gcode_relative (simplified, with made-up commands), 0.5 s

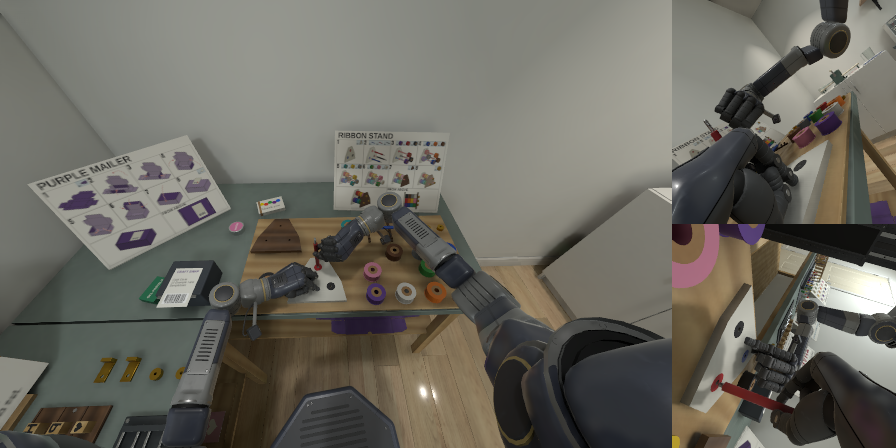R 497 -20 114, 32 86 -41, -94 35 0, 0, tips 15 37 124, 16 58 125, 7 45 62, -10 42 56, -22 42 50. L 430 0 29, 18 -63 -76, -20 73 -65, 0, tips 21 -44 80, 23 -47 124, 6 -44 75, -10 -40 66, -23 -38 59. Base. Camera 110 -13 639, 67 -10 -73, -15 -99 0

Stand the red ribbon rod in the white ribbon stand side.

T1 G91 G1 X-0.5 Y0.0 Z0.3
T2 G91 G1 X-0.4 Y0.2 Z0.9
T2 M100 (index) 0.8 0.9 -1.3
